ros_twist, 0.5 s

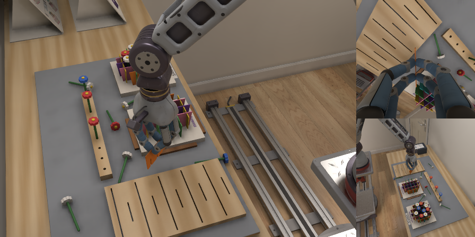R 717 -250 118, 1 1 -100, 68 -74 0, 0, tips 18 -6 146, 18 7 146, -18 7 146, -18 -6 146. Base. Camera 862 333 777, -23 -68 -70, -95 32 0

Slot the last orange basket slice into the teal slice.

twist: {linear: {x: -0.100, y: -0.151, z: 0.030}, angular: {x: 0.00, y: 0.00, z: -1.29}}
gripper: {position: 0.000}
thumb: {thumb_x: 0.000, thumb_y: 0.000, thumb_z: 0.000}
index: {index_x: 0.000, index_y: 0.000, index_z: 0.000}
middle: {middle_x: 0.000, middle_y: 0.000, middle_z: 0.000}
ring: {ring_x: 0.000, ring_y: 0.000, ring_z: 0.000}
cmd_vel: {linear: {x: 0.000, y: 0.000}, angular: {z: 0.000}}
